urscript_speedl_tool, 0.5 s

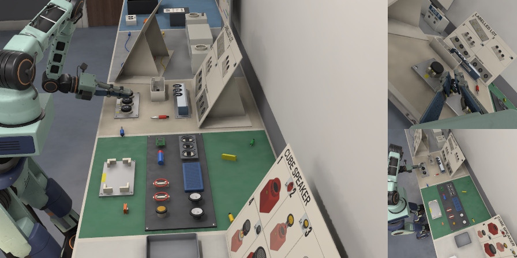R -285 855 1925, 93 29 23, 37 -81 -45, 13. Base. Camera 894, -1 47 88, 100 2 0

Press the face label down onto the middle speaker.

speedl(in_tool([0.018, 0.010, -0.005, 0.00, 0.00, -0.01]), a=5)
rq_move(231)
set_base([0.000, 0.000, 0.000])
